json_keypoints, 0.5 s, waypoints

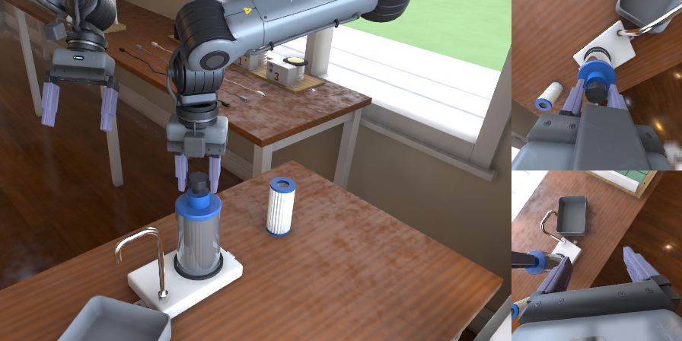R 336 -256 1099, 58 -2 -82, -4 -100 0, 94. L 383 -33 1021, 0 0 -100, 1 -100 0, 45. Base. Camera 1053 73 1470, -85 -1 -53, -5 100 6
{"right": {"points": [267.0, -253.5, 1197.2, 338.1, -198.8, 1099.2, 334.0, -312.7, 1098.9]}, "left": {"points": [383.5, -33.4, 1140.9, 383.7, -65.5, 1020.8, 382.9, -0.5, 1021.0]}, "base": [0.0, 0.0, 0.000]}

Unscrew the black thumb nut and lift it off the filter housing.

{"right": {"points": [266.9, -253.8, 1197.5, 338.0, -199.0, 1099.5, 333.9, -312.9, 1099.2]}, "left": {"points": [382.9, -33.4, 1144.5, 357.6, -53.2, 1024.4, 408.8, -13.1, 1024.6]}}
